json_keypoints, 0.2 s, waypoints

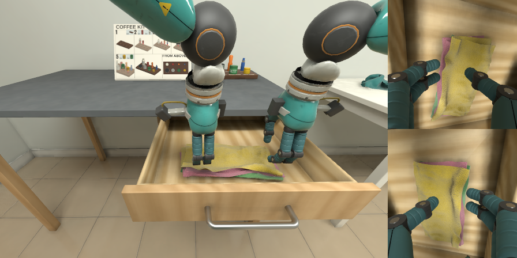R 488 -189 832, 20 1 -98, -98 -1 -20, 41, tips 0 -30 146, 12 29 147, -12 29 147. L 483 -12 831, 23 2 -97, 97 11 24, 37, tips 0 28 145, 12 -26 146, -12 -26 147. Base. Head 0 32. Camera 198 0 1060, 85 0 -52, 0 -100 0
{"right": {"points": [463.4, -190.1, 949.4, 517.6, -188.8, 838.0, 457.4, -189.4, 825.6], "thumb": [0.0, -29.8, 145.7], "index": [11.5, 29.0, 146.6], "middle": [-11.5, 28.6, 147.1]}, "left": {"points": [454.6, -14.5, 947.9, 510.1, -8.6, 838.0, 455.1, -14.5, 824.6], "thumb": [0.0, 27.6, 145.4], "index": [11.5, -26.4, 146.5], "middle": [-11.5, -26.4, 146.5]}, "base": [0.0, 0.0, 0.000], "head": [0.002, 0.551]}

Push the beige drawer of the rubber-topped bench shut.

{"right": {"points": [456.4, -187.4, 963.0, 515.7, -186.1, 854.3, 456.3, -186.7, 839.2], "thumb": [0.0, -29.7, 145.6], "index": [11.5, 29.4, 146.6], "middle": [-11.5, 28.1, 147.0]}, "left": {"points": [451.7, -13.9, 958.5, 510.7, -6.9, 850.2, 454.3, -13.0, 835.0], "thumb": [0.0, 28.6, 145.4], "index": [11.5, -26.5, 146.4], "middle": [-11.5, -26.5, 146.5]}, "base": [0.0, 0.1, 0.000]}
